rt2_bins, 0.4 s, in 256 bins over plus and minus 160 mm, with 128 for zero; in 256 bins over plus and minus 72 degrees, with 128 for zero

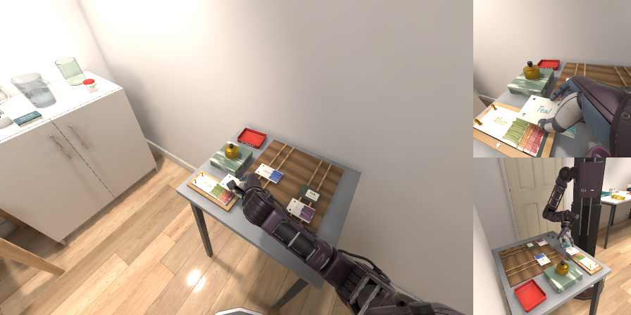R 514 -85 844, 49 49 -72, 71 -71 1, 27, tips 13 11 104, 13 64 105, 5 37 56, -8 35 49, -18 34 45. Base. Head -10 47. Camera 129 -16 1388, 68 -12 -73, -17 -99 0

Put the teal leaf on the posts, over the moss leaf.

0 147 175 126 128 129 129 218 128 128 128 128 128 128 128 128 128 128 128 128 128 128 128 128 128 128 128 128
